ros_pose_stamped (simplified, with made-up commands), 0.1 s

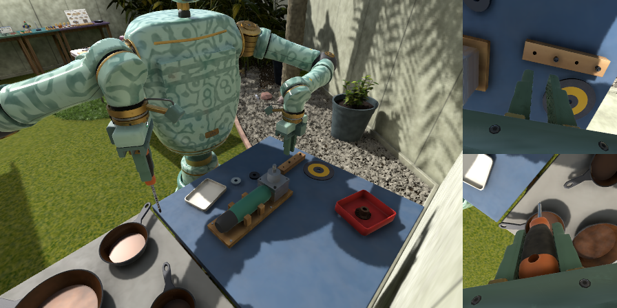R 399 -308 271, -1 -2 -100, 88 -47 1, 30. L 382 169 97, 1 -1 -100, -11 99 -1, 17. Base. Camera 830 -385 585, -67 46 -58, 60 80 -5
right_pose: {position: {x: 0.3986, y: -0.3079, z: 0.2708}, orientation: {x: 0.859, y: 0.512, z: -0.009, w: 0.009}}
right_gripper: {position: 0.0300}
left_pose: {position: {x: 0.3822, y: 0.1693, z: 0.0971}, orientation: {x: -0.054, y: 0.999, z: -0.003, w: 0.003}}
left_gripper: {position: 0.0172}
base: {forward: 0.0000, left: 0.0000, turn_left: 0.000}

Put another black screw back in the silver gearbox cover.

right_pose: {position: {x: 0.3986, y: -0.3080, z: 0.2709}, orientation: {x: 0.859, y: 0.512, z: -0.009, w: 0.009}}
right_gripper: {position: 0.0000}
left_pose: {position: {x: 0.3701, y: 0.1891, z: 0.0723}, orientation: {x: -0.054, y: 0.999, z: -0.001, w: 0.001}}
